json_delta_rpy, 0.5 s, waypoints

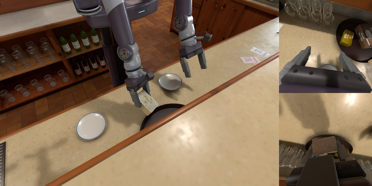R 565 -169 106, 43 2 -90, -38 91 -16, 66. L 581 116 155, 63 3 -77, 4 -100 0, 94. Camera 864 -348 606, -54 29 -79, 50 86 -2

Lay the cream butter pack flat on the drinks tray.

{"right": {"position": {"x": 54.3, "y": 69.6, "z": -26.8}, "rotation": {"roll": 12.0, "pitch": -13.0, "yaw": -15.0}, "grip": 0.59}, "left": {"position": {"x": -0.1, "y": 0.0, "z": 0.1}}}
